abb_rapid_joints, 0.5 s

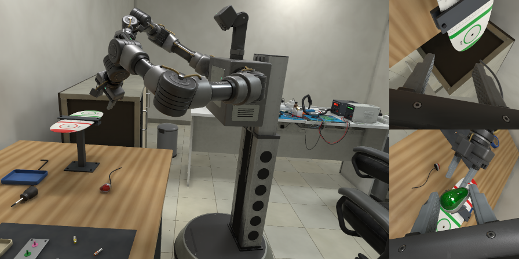R joints 119 26 -88 92 -49 31 36, 551 6 459, 10 74 -66, 53 53 67, 42. L joints 87 39 -64 97 -67 8 16, 611 127 304, 28 -68 -67, 59 -43 68, 56. Torso joints 665. Base. Camera 466 1199 525, -19 -94 -30, -98 18 7
T_ROB_R: MoveAbsJ [118.6,25.7,-88.0,91.8,-49.0,30.9,35.8], vmax, fine, tool0;
T_ROB_R: g_MoveTo 42.1;
T_ROB_L: MoveAbsJ [87.5,39.2,-63.9,97.0,-67.3,8.2,16.1], vmax, fine, tool0;
T_ROB_L: g_MoveTo 56.1;
Set_torso [665.2];
Set_base [0.0,0.0,0.0];

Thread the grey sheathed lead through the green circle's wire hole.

T_ROB_R: MoveAbsJ [116.0,24.2,-87.5,83.5,-49.7,30.0,51.4], vmax, fine, tool0;
T_ROB_R: g_MoveTo 32.1;
T_ROB_L: MoveAbsJ [89.3,31.6,-65.6,84.4,-68.4,10.3,32.5], vmax, fine, tool0;
